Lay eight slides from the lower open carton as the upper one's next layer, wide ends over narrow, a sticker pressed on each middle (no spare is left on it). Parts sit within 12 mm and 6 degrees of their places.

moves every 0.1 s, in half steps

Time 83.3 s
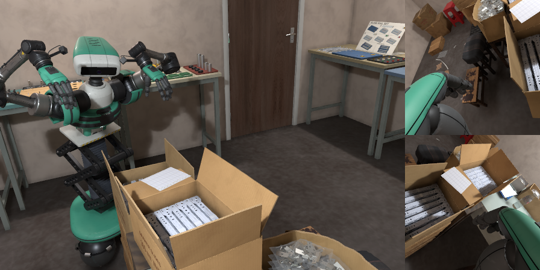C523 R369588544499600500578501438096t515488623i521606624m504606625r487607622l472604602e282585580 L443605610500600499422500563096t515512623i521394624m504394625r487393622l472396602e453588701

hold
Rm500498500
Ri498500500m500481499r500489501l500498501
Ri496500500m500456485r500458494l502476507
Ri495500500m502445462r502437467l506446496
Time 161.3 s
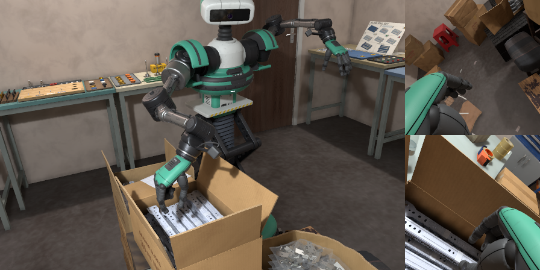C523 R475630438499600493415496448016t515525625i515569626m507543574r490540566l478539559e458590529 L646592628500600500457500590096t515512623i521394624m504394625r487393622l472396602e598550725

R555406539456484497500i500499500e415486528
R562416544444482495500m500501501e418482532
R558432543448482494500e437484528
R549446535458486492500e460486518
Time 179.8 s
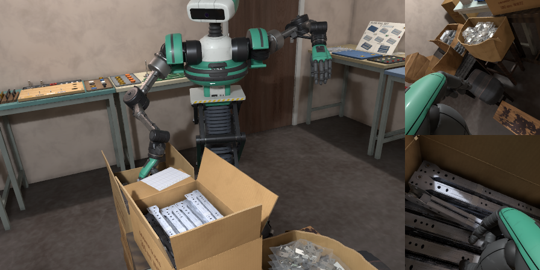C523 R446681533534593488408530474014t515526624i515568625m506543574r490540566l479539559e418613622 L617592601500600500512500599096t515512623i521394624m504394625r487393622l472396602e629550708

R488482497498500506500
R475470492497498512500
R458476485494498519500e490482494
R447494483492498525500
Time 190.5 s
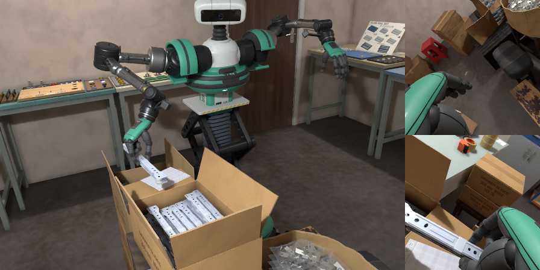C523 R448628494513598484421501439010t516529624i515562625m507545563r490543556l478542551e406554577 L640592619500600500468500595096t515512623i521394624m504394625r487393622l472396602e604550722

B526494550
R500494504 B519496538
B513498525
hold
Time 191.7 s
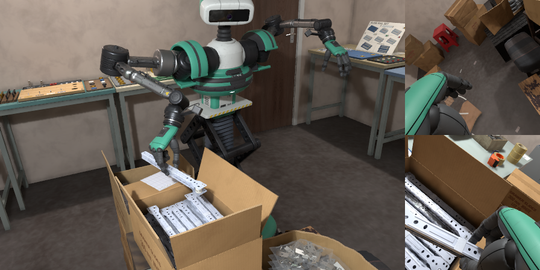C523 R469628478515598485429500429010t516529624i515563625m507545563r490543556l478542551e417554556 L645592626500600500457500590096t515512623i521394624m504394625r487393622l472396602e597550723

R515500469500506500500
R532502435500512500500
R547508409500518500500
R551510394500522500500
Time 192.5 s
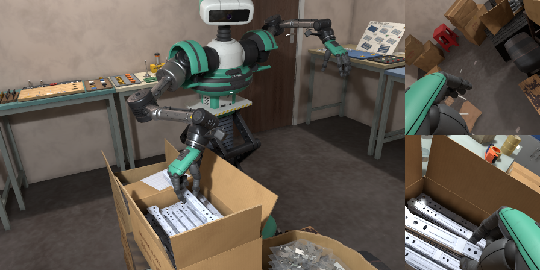C523 R486633446512598483415501447010t515529624i515562625m507545563r490543556l478542551e445592532 L645592626500600500457500590096t515512623i521394624m504394625r487393622l472396602e597550723

R517532485
hold
R500498500497500501500
R500496500
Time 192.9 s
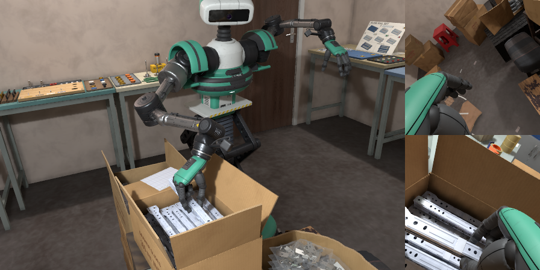C523 R488638444511598482414500449010t515529624i515563625m507545563r490543556l478542551e449595531 L645592626500600500457500590096t515512623i521394624m504394625r487393622l472396602e597550723

hold
hold
hold
hold
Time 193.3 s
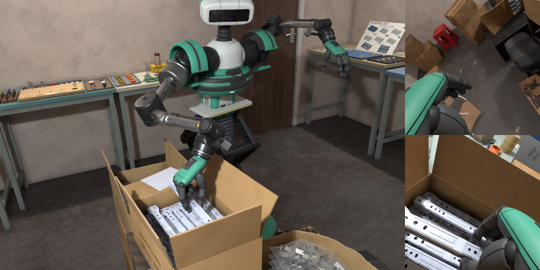C523 R488638443511598482414500449010t515529624i515563625m507545563r490543556l478542551e450595531 L645592626500600500457500590096t515512623i521394624m504394625r487393622l472396602e597550723

hold
hold
R504522501498500499500
R506548500496500499500
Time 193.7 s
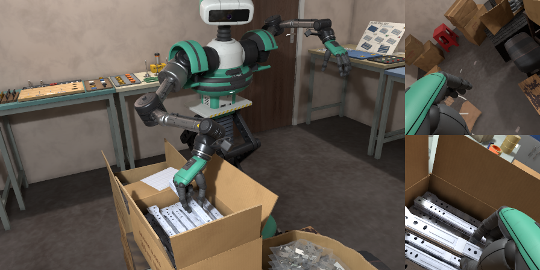C523 R488639443511598481414500449010t515529624i515563625m507545563r490543556l478542551e450595531 L645592626500600500457500590096t515512623i521394624m504394625r487393622l472396602e597550723

R506558502496500499500
R504552501
R502544501
R501536503
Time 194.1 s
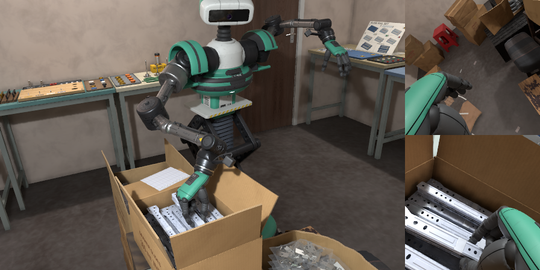C523 R489651443512597480414500449010t515529624i515562625m507545563r490543556l478542551e451599532 L645592626500600500457500590096t515512623i521394624m504394625r487393622l472396602e597550723

R499520502
hold
hold
Rt503529489i506471487
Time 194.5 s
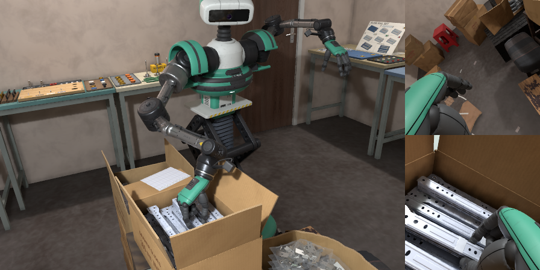C523 R489654443512597480414500449010t515529624i515563625m507545563r490543556l478542551e451600533 L645592626500600500457500590096t515512623i521394624m504394625r487393622l472396602e597550723

R500498500t501511497i502490497
Rt500499500i500501500
Rt500499500i500501500
Rt500498500i500501500
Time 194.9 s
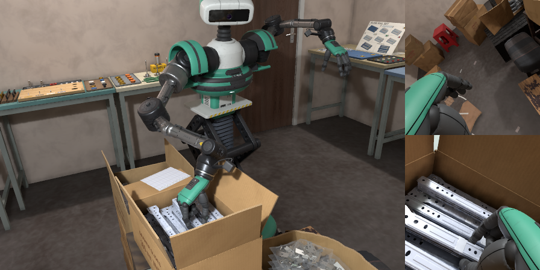C523 R489654443512597480414500449013t515527624i515565625m507545563r490543556l478542551e452600533 L645592626500600500457500590096t515512623i521394624m504394625r487393622l472396602e597550723

Rt500498500i500501500
Rt500498500i500502500
Rt500498499
Rt500497500i500501500
Rt500497500i500499500
R500498500501500496500
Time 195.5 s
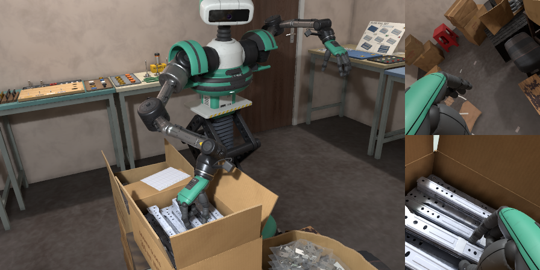C523 R489654443512597480414500449015t515525624i515567625m507545563r490543556l478542551e451600533 L645592626500600500457500590096t515512623i521394624m504394625r487393622l472396602e597550723

R500494500506500491500
R500492500510500485500
R499490497515500480500t501498500
R499490497515500480500t500499500
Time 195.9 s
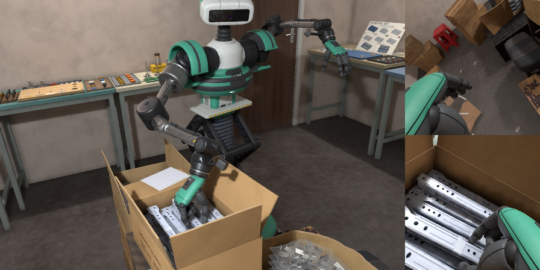C523 R489652443523597488415514449018t516523624i515567625m507545563r490543556l478542551e451599533 L645592626500600500457500590096t515512623i521394624m504394625r487393622l472396602e597550723

R506490502514500482500t500501500i500499499
R514492508510500485500e497490497
R524494514
R531498519
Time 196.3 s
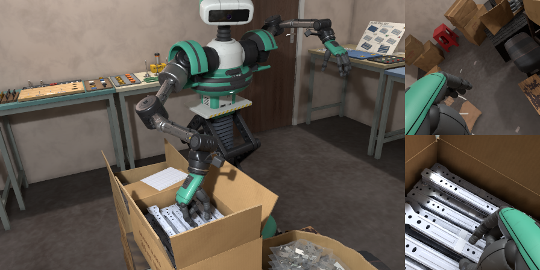C523 R492651445531595493416524451013t516528623i515567625m507545563r490543556l478542551e450598532 L645592626500600500457500590096t515512623i521394624m504394625r487393622l472396602e597550723

R526502517
R512502507502500501500t500496501
Ri501498500
Rt500499500i501497500
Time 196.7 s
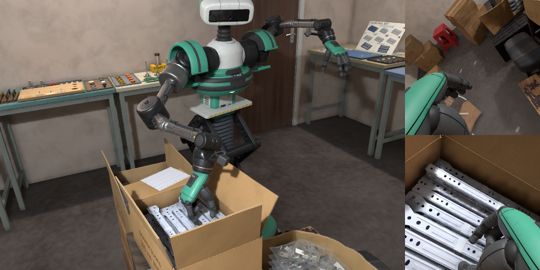C523 R495651447531595494416524451018t516523624i515568625m507545563r490543556l478542551e451598532 L645592626500600500457500590096t515512623i521394624m504394625r487393622l472396602e597550723

R502498501
R500474500t500501500i500497500
R498442499495498502500i500496499
R493406497485500509500
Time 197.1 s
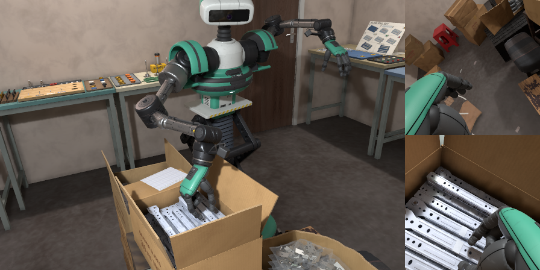C523 R495643446529595491416521449015t516524624i516564625m507545563r490543556l478542551e450597532 L645592626500600500457500590096t515512623i521394624m504394625r487393622l472396602e597550723

R490384498472500515500i500501500m500499505r500498504l501498502
R500376504459502522500i499503501m500499506r500499504l501497503
R513380512451504526500t499501500i499504501m500499504r500498507l500498505
R522400515454506524500m500500506
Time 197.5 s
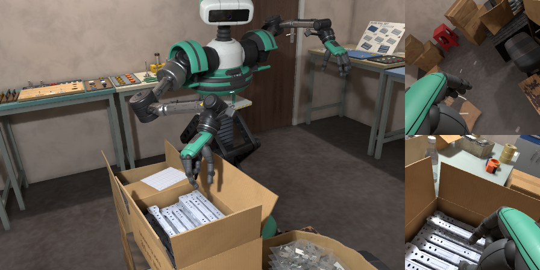C523 R495617447514592463414492449016t515524624i515568625m507543568r490541562l478539555e446591532 L645592626500600500456500590096t515512623i521394624m504394625r487393622l472396602e597550723

R520428515461506521500i500501500r500500504l500500502
R512462507476504512500m500500505r500500502l501500502
R504488501r500500502
Rl501500502e498494499
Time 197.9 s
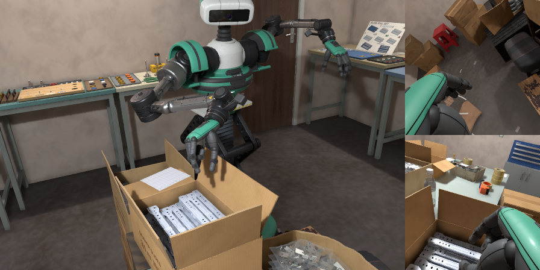C523 R497610448507586450414479453016t515525624i515568625m507543573r490540565l479539558e446591531 L645592626500600500457500590096t515512623i521394624m504394625r487393622l472396602e597550723

Rr500500502l500500502
Rr500500501
hold
B497501493
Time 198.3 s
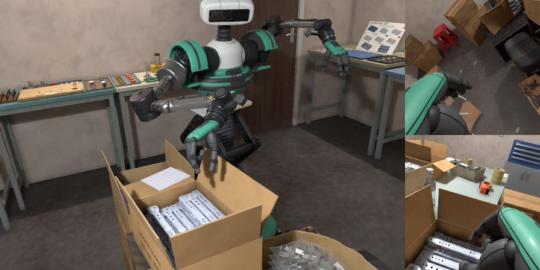C523 R497610448507586450414479453016t515525624i515568625m507543573r490540566l478539559e446590531 L645592626500600500457500590096t515512623i521394624m504394625r487393622l472396602e597550723

B490503480
B483505466
B477507454
B471509443
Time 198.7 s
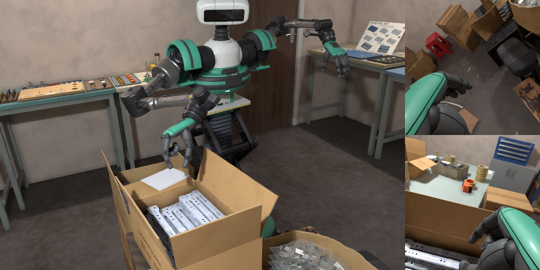C523 R473610459501586449409479463016t515525624i515568625m507543573r490540566l478539559e435590544 L641592619500600500467500594096t515512623i521394624m504394625r487393622l472396602e602550722

B466511434
B464513428
B463514424
B462513424
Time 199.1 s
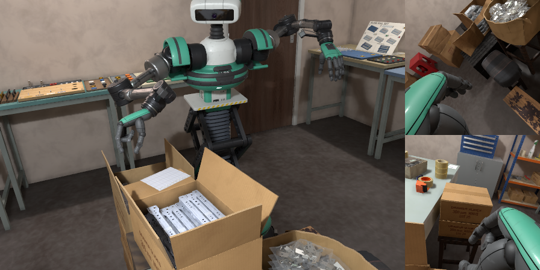C523 R433610488490586450404479483016t515525624i515568625m507543573r490540566l478539559e415590578 L631592610500600500488500599096t515512623i521394624m504394625r487393622l472396602e615550718

B463512426
B466512432
R501500498 B470511440
B475508450
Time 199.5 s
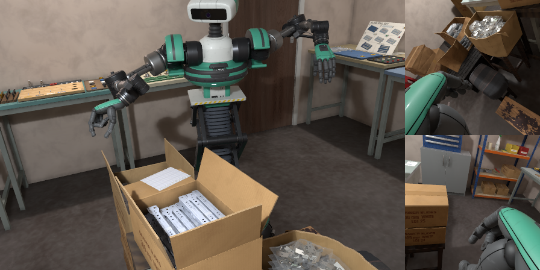C523 R404610521481586453402480502016t515525624i515568625m507543573r490540566l478539559e402590615 L621592603500600500507500600096t515512623i521394624m504394625r487393622l472396602e626550711

B481505462
B488503477
B495502490
hold
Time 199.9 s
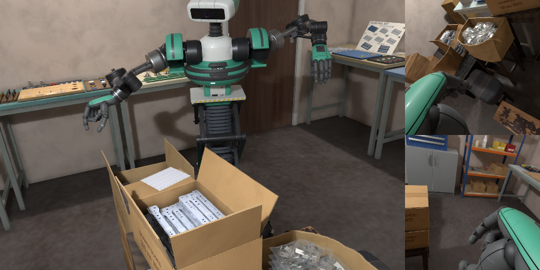C523 R396610532478586454402480508016t515525624i515568625m507543573r490540566l478539559e399590629 L617592601500600500513500599096t515512623i521394624m504394625r487393622l472396602e630550708

hold
hold
hold
R503502503500498500500
